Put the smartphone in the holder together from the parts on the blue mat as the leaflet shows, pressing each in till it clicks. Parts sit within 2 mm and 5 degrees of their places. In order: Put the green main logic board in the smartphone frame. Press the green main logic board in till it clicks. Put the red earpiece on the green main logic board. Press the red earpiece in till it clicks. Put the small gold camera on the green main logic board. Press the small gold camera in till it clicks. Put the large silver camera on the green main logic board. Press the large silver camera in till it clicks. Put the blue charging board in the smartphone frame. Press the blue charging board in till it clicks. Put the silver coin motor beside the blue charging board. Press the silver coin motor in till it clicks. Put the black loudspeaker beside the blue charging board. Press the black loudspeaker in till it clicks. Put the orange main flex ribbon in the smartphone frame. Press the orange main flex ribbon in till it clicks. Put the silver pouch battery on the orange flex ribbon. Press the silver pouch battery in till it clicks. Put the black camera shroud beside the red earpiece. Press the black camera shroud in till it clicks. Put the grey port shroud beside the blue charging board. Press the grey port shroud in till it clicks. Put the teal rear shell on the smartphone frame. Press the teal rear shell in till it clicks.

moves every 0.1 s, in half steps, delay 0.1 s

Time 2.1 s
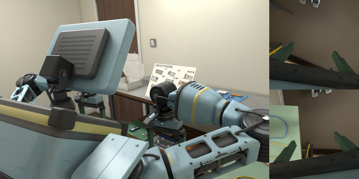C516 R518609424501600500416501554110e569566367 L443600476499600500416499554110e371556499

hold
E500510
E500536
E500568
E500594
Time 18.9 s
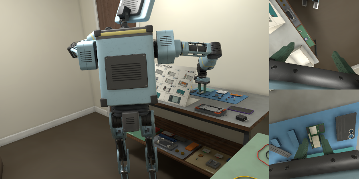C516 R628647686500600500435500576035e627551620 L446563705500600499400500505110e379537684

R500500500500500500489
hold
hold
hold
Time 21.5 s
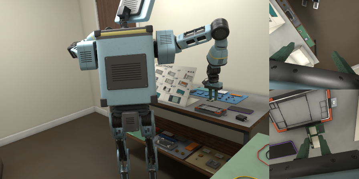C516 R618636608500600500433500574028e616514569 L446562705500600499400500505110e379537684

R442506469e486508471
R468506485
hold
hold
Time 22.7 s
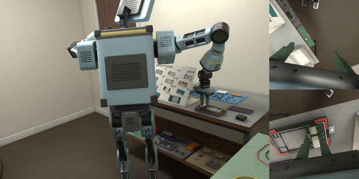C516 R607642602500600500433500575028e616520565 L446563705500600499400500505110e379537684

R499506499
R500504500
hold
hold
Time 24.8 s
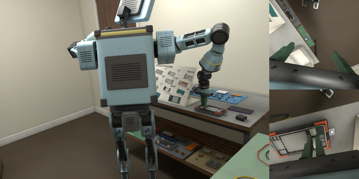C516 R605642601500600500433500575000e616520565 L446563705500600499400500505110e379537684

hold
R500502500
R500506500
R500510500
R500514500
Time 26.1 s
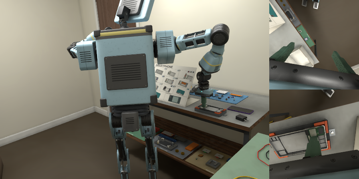C516 R605643601501600500433501575000e616522565 L446563705500600499400500505110e379537684

R524464518501504501500e495466506
R546462533500512500500e501466520
R571476550500534500500e510488525
R586488560500558500500e516510525
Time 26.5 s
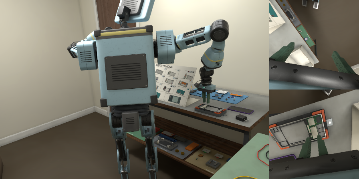C516 R614637608500600500443500582019e616516568 L446563705500600499400500505110e379537684

R592494566500574500500e520526523
R590498564501580501500e521534524
R587498564501582501500e523536528
R587498564500584500500e523536537
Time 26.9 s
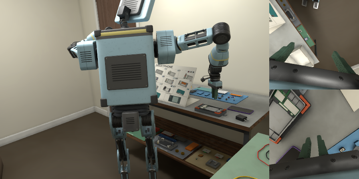C516 R634636622500600500498500600019e621523573 L446563705500600499400500505110e379537684

R589500563500584500500e524536543
R589502563500582500500e523538550
R590502564500578500500
R587506562500572500500
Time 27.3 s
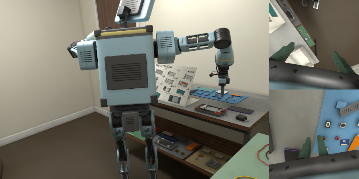C516 R653636635499600500556501583019e626531584 L446563705500600499400500505110e379537684

R578512556501550499500
R565520544501526499500
R541522526500510497500
R518518510
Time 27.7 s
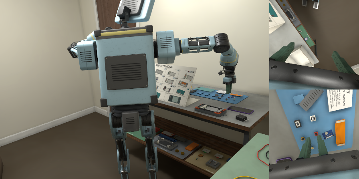C516 R667640645500600500575500566019e629538597 L446563705500600499400500505110e379537684

R504510501
R501502499500500500500
hold
hold
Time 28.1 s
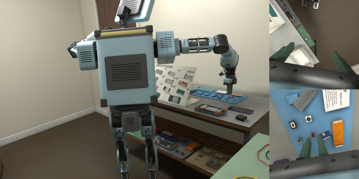C516 R667641646500600500576500565019e629539598 L446563705500600499400500505110e379537684

R497512497
R496522496
R497524497
R500520500
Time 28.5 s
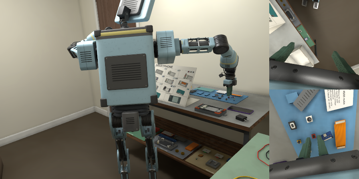C516 R667644645500600500576500566019e629540600 L446563705500600499400500505110e379537684

R500514500
R500508500
R500504500
R500504500
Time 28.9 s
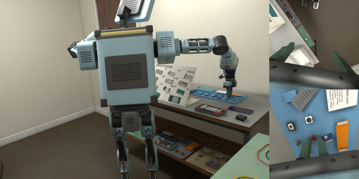C516 R667647645500600500575500566019e629541601 L446563705500600499400500505110e379537684

hold
hold
R500500500500500500490
hold
hold
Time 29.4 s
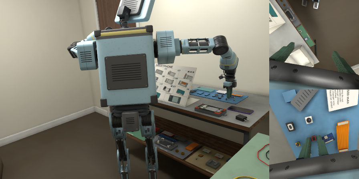C516 R667647645500600500575500566013e629541601 L446563705500600499400500505110e379537684

hold
hold
R500500500500500500497
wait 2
R500486500
R497472497
R484460485
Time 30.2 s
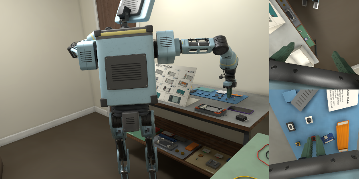C516 R667645645500600500576500566011e629540599 L446563705500600499400500505110e379537684

R466454469
R443462447e486458426
R425476431e478456419
R416490423e475456426
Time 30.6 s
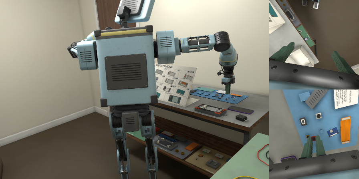C516 R657637637501600500575500566011e626531584 L446563705500600499400500505110e379537684

R415498421e474456439
R414500426e474458448
R412502427499498501500e473460455
R408502432e474464460
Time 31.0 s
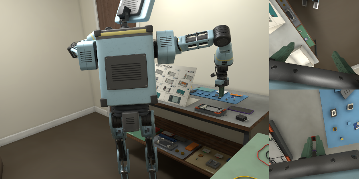C516 R639636620501600500575499566011e620521572 L446562705500600499400500505110e379537684

R403502438e474470466
R399500451e477478466
R396502461e480494466
R402506474e485510468
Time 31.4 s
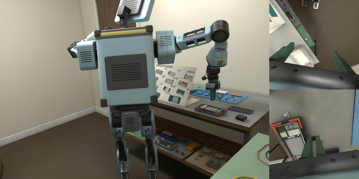C516 R618636608501600500575500566011e615517564 L446563705500600499400500505110e379537684

R415512484499498501500e492522476
R444514493
R473514497
R491510498
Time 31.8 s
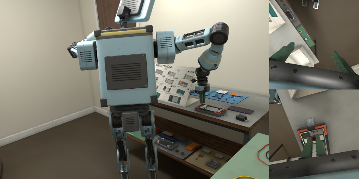C516 R602638605500600500574500567011e614521561 L446563705500600499400500505110e379537684

hold
hold
hold
R501508499
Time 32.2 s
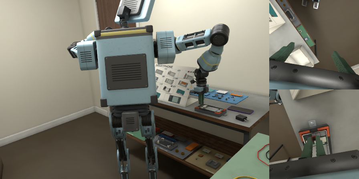C516 R602639605500600500574500567011e614522561 L446563705500600499400500505110e379537684

R501516499
R500516500
R500514500
R500510500
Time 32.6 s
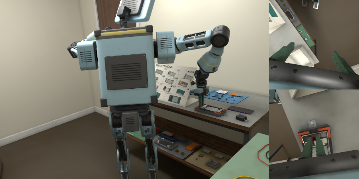C516 R602642605500600500574500567011e616524562 L446563705500600499400500505110e379537684

R500506500
R500504500
hold
hold
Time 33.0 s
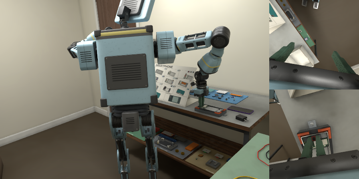C516 R602643605500600500574500567011e616525563 L446563705500600499400500505110e379537684

hold
R500500500500500500506
hold
hold
hold
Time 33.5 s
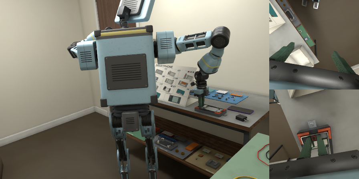C516 R602643605500600500574500567017e616525563 L446563705500600499400500505110e379537684

R500498500
R500494500
R500494500
R499498501
R499500501
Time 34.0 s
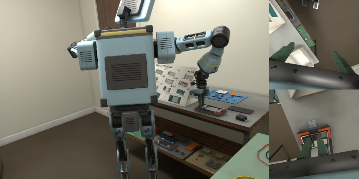C516 R602642605500600500574500567017e616525563 L446563705500600499400500505110e379537684

hold
hold
R500500500500500500483
hold
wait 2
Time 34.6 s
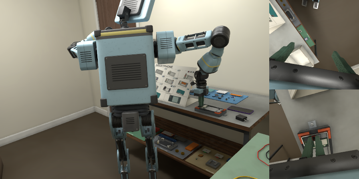C516 R602642605500600500574500567000e616525563 L446563705500600499400500505110e379537684

R500502500
R500506500
R500510500
R500512500
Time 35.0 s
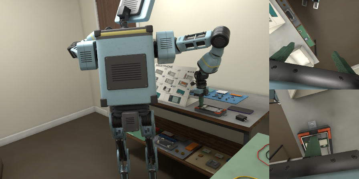C516 R602643605500600500574500567000e616525563 L446563705500600499400500505110e379537684

R500512500
hold
hold
hold
R500494500
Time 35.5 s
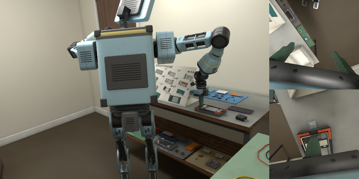C516 R602643605500600500574500567000e616526563 L446563705500600499400500505110e379537684

R506478500501500501519
R527464500
R554462503
R583476509500502500500e503464521
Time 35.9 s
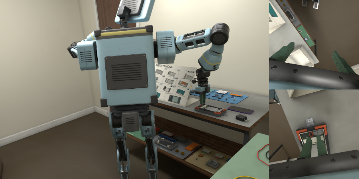C516 R607637605500600500574500567019e614518563 L446563705500600499400500505110e379537684

R603490520e513482530
R608498535e522500538
R603500549e525516538
R594500563e526530537
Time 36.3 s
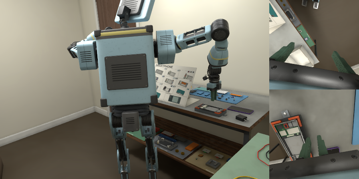C516 R630636612499600500575500566019e618517571 L446563705500600499400500505110e379537684

R590500570e526538540
R589502574501502499500e528542544
R585504573e527544548
R576510565e524544551
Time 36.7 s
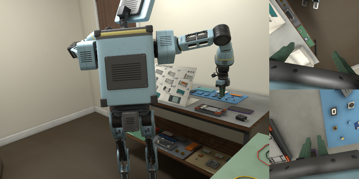C516 R649636627499600501575500566019e624526580 L446562705500600499400500505110e379536684

R563520553
R540520536
R518518516
R506510502
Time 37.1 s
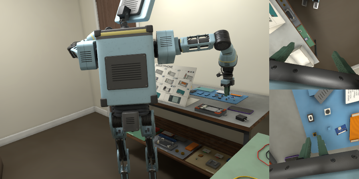C516 R658640636499600500575500566019e627533589 L446563705500600499400500505110e379537684

R501504499
hold
hold
R500512500
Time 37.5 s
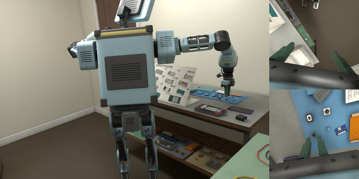C516 R658641635500600500575500566019e627533589 L446563705500600499400500505110e379537684

R499522499
R499524499
R500520500
R501514501
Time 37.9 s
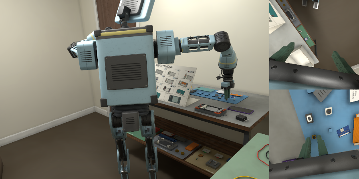C516 R658646635500600500575500566019e628535592 L446563705500600499400500505110e379537684

R500508500
R500504500
hold
R500502500
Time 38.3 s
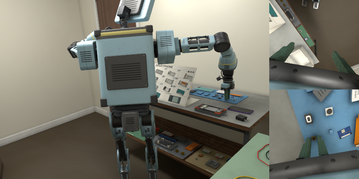C516 R658647635500600500575500566019e628535593 L446563705500600499400500505110e379537684

R500502500500500500490
hold
hold
hold
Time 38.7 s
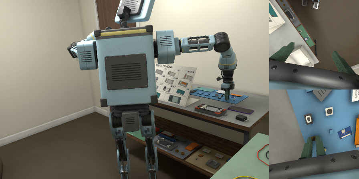C516 R658647635500600500575500566011e628535593 L446563705500600499400500505110e379537684

hold
R500498500500500500497
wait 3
R500488500
R497474497
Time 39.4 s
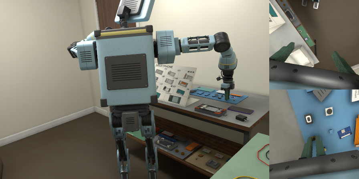C516 R658647635500600500575500566011e628535592 L446563705500600499400500505110e379537684

R482460487
R463454475
R438462458e480458442
R420478445e475456441
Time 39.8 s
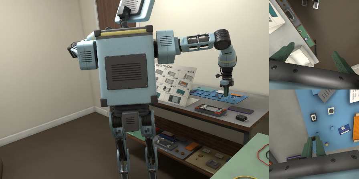C516 R653638632500600500575500566011e625527583 L446563705499600499400500505110e379537684

R412490440e476458452
R409496437499498501500e476460460
R406500440e478464467
R405502445e480472471
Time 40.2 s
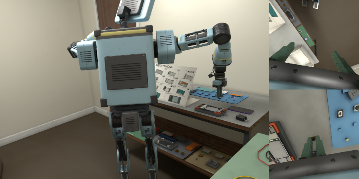C516 R634636619500600500575500566011e620519573 L446563705500600499400500505110e379537684

R402502450e480480471
R400502459e481492470
R411506471e489506474
R428510481500498500500e495518479
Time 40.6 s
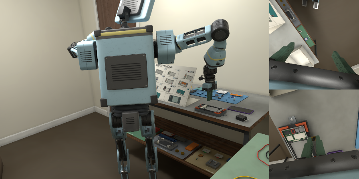C516 R612636609500600500575500566011e616517567 L446563705500600499400500505110e379537684

R457514488
R480514495
R493510499499500501500
hold
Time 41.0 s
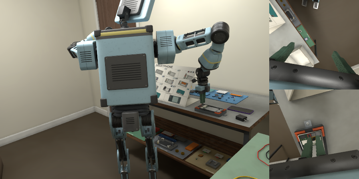C516 R604639607500600501574499567011e617520566 L446563705500600499400500505110e379537684

hold
hold
R501508501
R501516501
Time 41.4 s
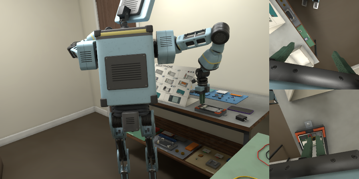C516 R604639607500600500574500567011e617521566 L446563705500600499400500505110e379537684

R500518500
R500514500
R500510500
R500506500
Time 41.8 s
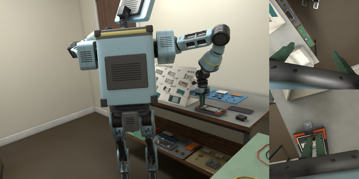C516 R604642607500600500574500567011e618523568 L446563705500600499400500505110e379537684

R500504500
hold
hold
R500502500500500500506
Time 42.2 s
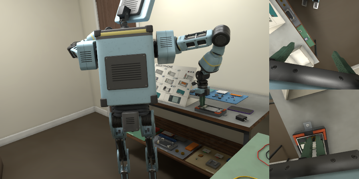C516 R604643607500600500574500567011e619524568 L446563705500600499400500505110e379537684

hold
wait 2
R500500500
R500494500
R500488500
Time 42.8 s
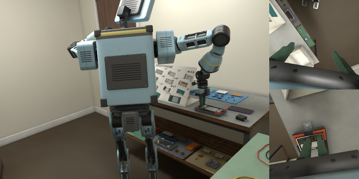C516 R604643607500600500574500567017e618523568 L446563705500600499400500505110e379537684

R497490500
R496498502
hold
hold
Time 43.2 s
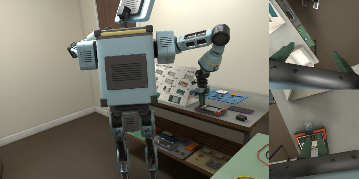C516 R604642607500600500574500567017e618523567 L446563705500600499400500505110e379537684

hold
R500500500500500500483
hold
hold
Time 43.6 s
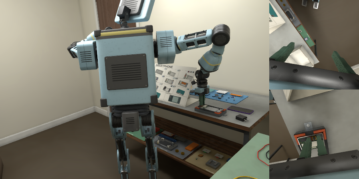C516 R604642607500600500574500567002e618523567 L446563705500600499400500505110e379537684

hold
R500502500
R500506500
R500510500
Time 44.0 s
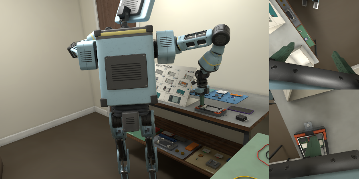C516 R604642607500600500574500567000e618523568 L446563705500600499400500505110e379537684

R500512500
R500514500
hold
hold
hold
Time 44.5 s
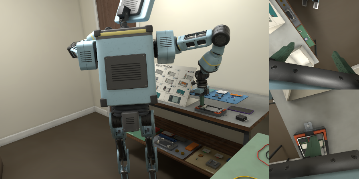C516 R604643607500600500574500567000e618523568 L446563705500600499400500505110e379537684

R501498501
R506484502500500500518
R526470507
R550464513500496500500
